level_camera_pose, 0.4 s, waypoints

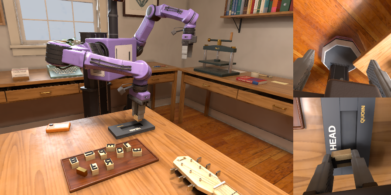R -33 359 834, -6 99 9, -64 -11 76, 33. L 239 124 1166, 0 100 0, -45 0 -89, 94. Base. Camera 444, 1 31 95, 100 -2 0
R492590458494599509436489576033 L560531542500600500455500411094 B500500500

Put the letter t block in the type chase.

R492595465493599512449486585000 B500500501
